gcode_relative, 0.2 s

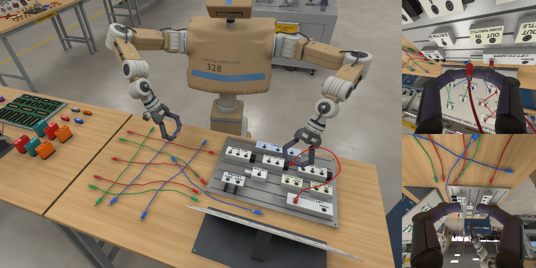R 472 -162 191, 7 54 -84, -99 15 1, 26, tips 0 -22 130, 0 20 130. L 526 287 145, 38 -36 -85, 35 91 -23, 7, tips 0 13 130, 0 -11 131. Base. Camera 1176 86 871, -72 -15 -68, -17 98 -4

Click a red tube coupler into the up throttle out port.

T1 G91 G1 X-3.8 Y-46.0 Z-2.6 A-3.9 B0.5 C-1.1 S25.7
T2 G91 G1 X6.2 Y44.0 Z-15.0 A5.4 B-1.5 C-3.2 S0.0
